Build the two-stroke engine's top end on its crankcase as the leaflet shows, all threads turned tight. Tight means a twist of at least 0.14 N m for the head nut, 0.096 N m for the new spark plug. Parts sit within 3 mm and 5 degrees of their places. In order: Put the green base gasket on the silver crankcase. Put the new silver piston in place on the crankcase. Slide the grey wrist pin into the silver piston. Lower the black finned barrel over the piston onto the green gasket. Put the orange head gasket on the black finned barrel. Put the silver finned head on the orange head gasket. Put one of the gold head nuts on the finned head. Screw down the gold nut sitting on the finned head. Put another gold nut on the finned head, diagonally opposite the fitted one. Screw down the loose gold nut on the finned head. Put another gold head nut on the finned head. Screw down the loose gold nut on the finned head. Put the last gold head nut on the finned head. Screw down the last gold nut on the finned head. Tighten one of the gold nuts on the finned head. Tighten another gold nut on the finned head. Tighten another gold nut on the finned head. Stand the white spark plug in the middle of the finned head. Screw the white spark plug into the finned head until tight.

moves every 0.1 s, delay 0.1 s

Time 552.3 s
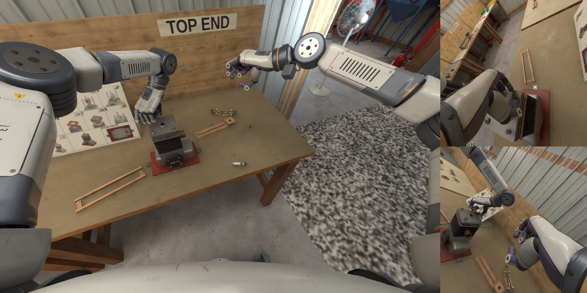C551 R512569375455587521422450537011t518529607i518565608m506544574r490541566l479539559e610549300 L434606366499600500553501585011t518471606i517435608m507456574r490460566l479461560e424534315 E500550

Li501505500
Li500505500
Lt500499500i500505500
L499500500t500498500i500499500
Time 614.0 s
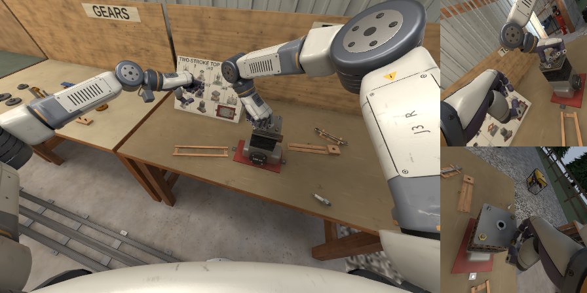C551 R534605358500600500582500442011t517529607i517565608m507543572r490540563l478540556e559525315 L478586377545587522423550461010t518471606i518435608m506456574r490460566l479461559e385561296 E500550

R502497499500445500500r500500502l501499503e529494496
R501498500500440500500r500500502
R501499501500440500500
R501500501500441500500
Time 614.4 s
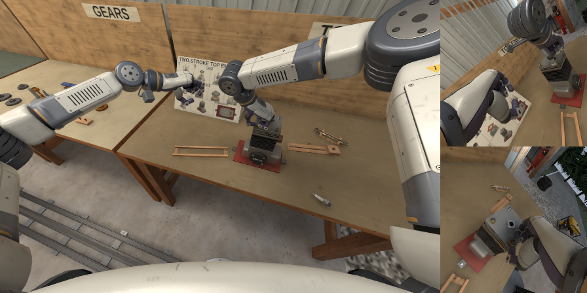C551 R534604359500600500598500519011t517529607i517565608m507544573r490540566l479539559e571521312 L478586377545587522423550461010t518471606i518435608m506456574r490460566l479461559e385562296 E500550

R501500500500441500500e543493485
R501500501500441500500m500500501e550503484
R501500501500441500500
R501501501500441501500e556513477
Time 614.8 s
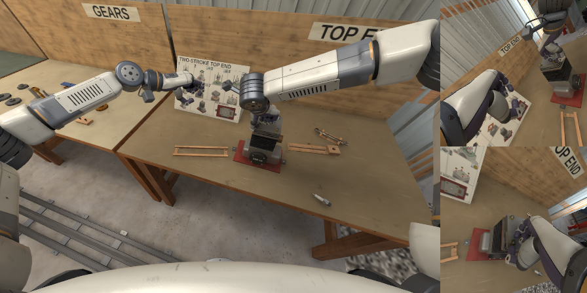C551 R535604359500600499551500586011t517529607i517565608m507543574r490540566l479539559e590520306 L478586377545587522423550461010t518471606i518435608m506456574r490460566l479461559e385561296 E500550

R501500501500442501500
R501500502500444501500
R501500502501450501500
R500501502501458501500
